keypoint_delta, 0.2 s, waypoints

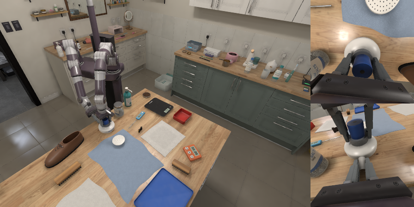R -406 933 877, 67 50 -55, -64 0 -77, 21. L -341 893 822, -1 100 1, -67 0 -74, 60. Base. Camera 960, 2 65 76, 100 -3 0

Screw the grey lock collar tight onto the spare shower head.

R501500500513500515485500484 L498499499497501492508500509 B500500500
